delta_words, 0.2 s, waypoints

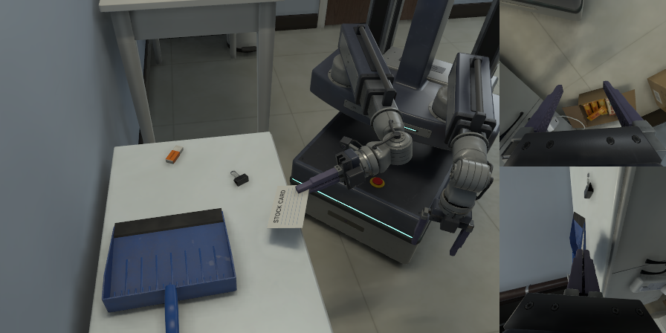R 117 656 617, -92 25 -31, 29 95 -8, 1. L 461 834 596, -1 100 -3, 93 0 -36, 80. Camera 1215, 0 69 73, 100 0 0

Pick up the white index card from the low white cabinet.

R up 27 tipright 1 close 1 L up 28 away 1
